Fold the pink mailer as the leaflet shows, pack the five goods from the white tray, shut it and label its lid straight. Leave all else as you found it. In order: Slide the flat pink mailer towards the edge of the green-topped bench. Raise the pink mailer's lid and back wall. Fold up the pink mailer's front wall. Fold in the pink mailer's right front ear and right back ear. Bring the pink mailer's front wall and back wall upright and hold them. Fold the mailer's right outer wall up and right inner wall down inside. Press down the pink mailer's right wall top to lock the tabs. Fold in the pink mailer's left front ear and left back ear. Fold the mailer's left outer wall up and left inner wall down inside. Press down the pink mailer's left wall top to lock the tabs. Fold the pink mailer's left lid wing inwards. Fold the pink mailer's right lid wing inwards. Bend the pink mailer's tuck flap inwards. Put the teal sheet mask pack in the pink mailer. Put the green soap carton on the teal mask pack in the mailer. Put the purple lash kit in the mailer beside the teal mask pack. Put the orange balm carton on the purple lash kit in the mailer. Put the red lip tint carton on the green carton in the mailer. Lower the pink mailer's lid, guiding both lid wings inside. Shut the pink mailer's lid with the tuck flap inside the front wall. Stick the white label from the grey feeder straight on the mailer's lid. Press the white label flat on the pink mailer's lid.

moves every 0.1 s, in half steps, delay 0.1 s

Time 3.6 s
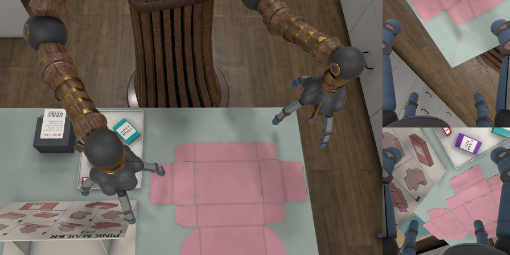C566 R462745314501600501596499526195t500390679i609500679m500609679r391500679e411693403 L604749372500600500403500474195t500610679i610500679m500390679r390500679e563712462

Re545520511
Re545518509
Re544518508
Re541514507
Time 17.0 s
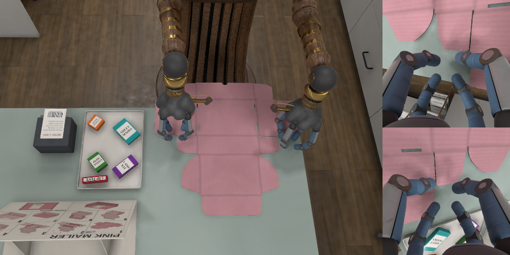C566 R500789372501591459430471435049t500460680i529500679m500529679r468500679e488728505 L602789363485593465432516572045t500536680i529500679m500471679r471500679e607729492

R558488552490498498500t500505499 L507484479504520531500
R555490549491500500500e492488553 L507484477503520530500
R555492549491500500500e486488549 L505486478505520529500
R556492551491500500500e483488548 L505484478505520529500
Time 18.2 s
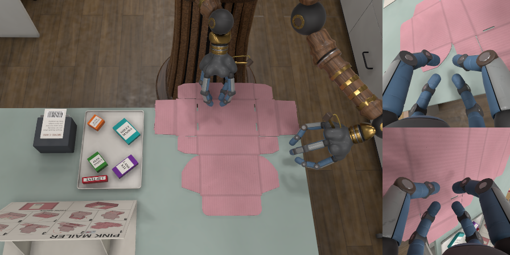C566 R536785403500580440430458443040t500470679i529500679m500529679r470500678e483720535 L603780351419558494474474593040t500530679i530500679m500470679r470500679e604718441

R534530534488498499500e478500500 L487502500508512530500
R534528533491500500500e475502490 L487502500506512526500
R521528521493500499500e481506483 L491500500503508516500
R507526505
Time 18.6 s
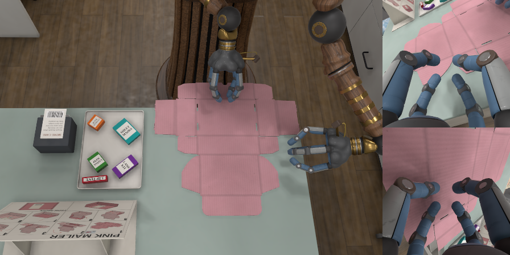C566 R545791410501575434430453446040t500470679i529500679m500529679r470500678e477720535 L599780350408538505491465593040t500530679i530500679m500470679r470500679e615708426

R499524498
R496524497
R495518498
Rt500498501
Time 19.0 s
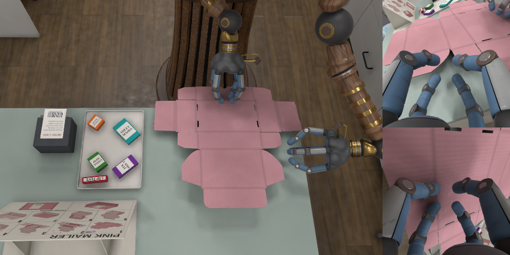C566 R546796410501574433430453447038t500472678i529500679m500529679r470500678e477721533 L599780350407536507493464593040t500530679i530500679m500470679r470500679e616707425

Rt500498501
R498500501
hold
Rt500497502
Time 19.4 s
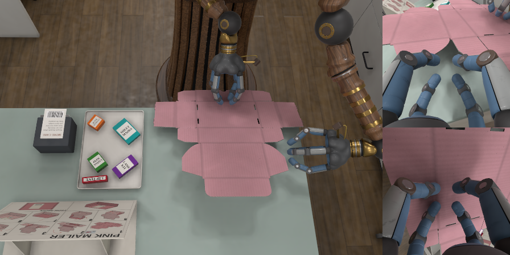C566 R546797410501574433430453446038t500471678i529500679m500529679r470500678e477721533 L599780350407536507493464593040t500530679i530500679m500470679r470500679e616707425

hold
L496496502
hold
hold
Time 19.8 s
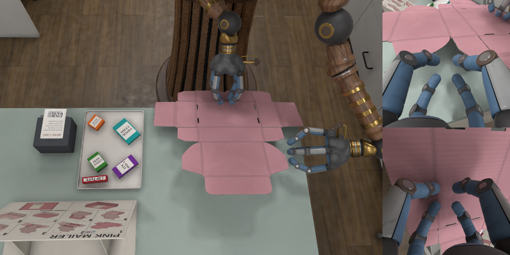C566 R546797410501574433430453446039t500471679i529500679m500529679r470500678e477721533 L599780350407536507492464593040t500530679i530500679m500470679r470500679e616707425

L476486510499502507500t500499500i499500500m500501500r501500500
L456476515498504514500
Rt500497501 L439482512e472518520
L431492505
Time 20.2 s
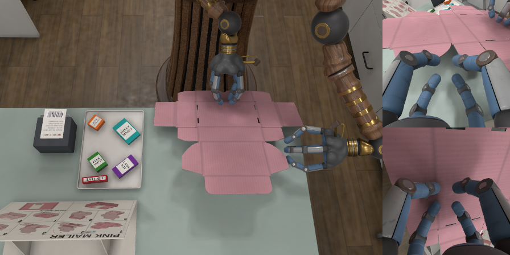C566 R546797410501574433430453446039t500471679i529500679m500529679r470500678e477721533 L594778352405531508496464593039t500529679i529500679m500471679r471500679e613708426

L427498504
L428498502
Rt500497501 L429498501
L434498501
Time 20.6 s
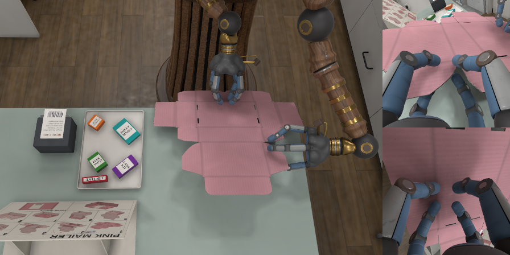C566 R546797410501574433430453446039t500471679i529500679m500529679r470500678e477721532 L577777352405531508496464593038t500529679i529500679m500471679r471500679e602713433

L459500502
L486498503
hold
L501498502t500497500i498500500m500502500r503500500
